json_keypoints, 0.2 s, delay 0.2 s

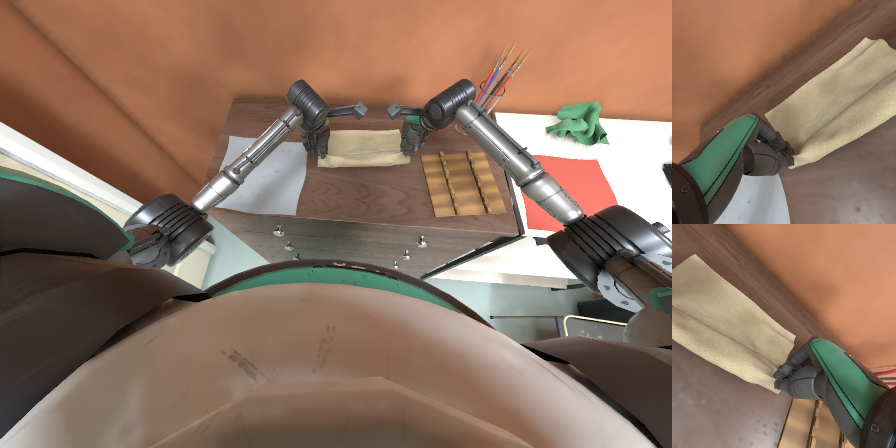R 540 -122 204, -18 -3 -98, 97 18 -18, 0, tips 15 41 126, 22 53 126, 3 50 126, -12 47 122, -28 49 109. L 497 114 203, -20 -4 -98, -96 -18 20, 0, tips 15 -40 126, 22 -52 126, 5 -50 126, -13 -47 122, -28 -49 109. Base. Head 9 66. Camera 72 9 719, 38 6 -92, 15 -99 0
{"right": {"points": [561.8, -118.0, 321.6, 530.6, -123.7, 205.4, 549.9, -120.1, 201.7], "thumb": [15.1, 41.1, 125.6], "index": [22.0, 52.8, 126.4], "middle": [3.4, 49.6, 125.8], "ring": [-12.5, 46.9, 121.6], "little": [-27.8, 49.2, 109.4]}, "left": {"points": [520.5, 118.6, 320.6, 487.4, 112.4, 205.0, 506.6, 115.9, 201.0], "thumb": [15.4, -40.2, 125.7], "index": [22.0, -52.2, 126.3], "middle": [4.6, -49.9, 125.6], "ring": [-12.7, -47.1, 121.8], "little": [-27.8, -48.9, 109.0]}, "base": [0.0, 0.0, 0.000], "head": [0.150, 1.148]}

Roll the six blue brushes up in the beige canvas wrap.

{"right": {"points": [574.3, -114.6, 320.1, 538.2, -121.9, 205.5, 557.4, -118.3, 200.9], "thumb": [16.3, 55.3, 121.0], "index": [20.5, 43.1, 123.3], "middle": [3.9, 46.5, 124.2], "ring": [-12.5, 47.6, 121.6], "little": [-27.7, 49.4, 109.4]}, "left": {"points": [532.6, 120.4, 319.1, 495.3, 113.7, 204.8, 514.5, 117.2, 200.1], "thumb": [16.5, -54.7, 120.9], "index": [20.6, -43.1, 123.3], "middle": [4.2, -47.8, 124.3], "ring": [-12.7, -47.3, 121.7], "little": [-27.5, -49.1, 108.7]}, "base": [0.0, 0.2, 0.000], "head": [0.147, 1.147]}
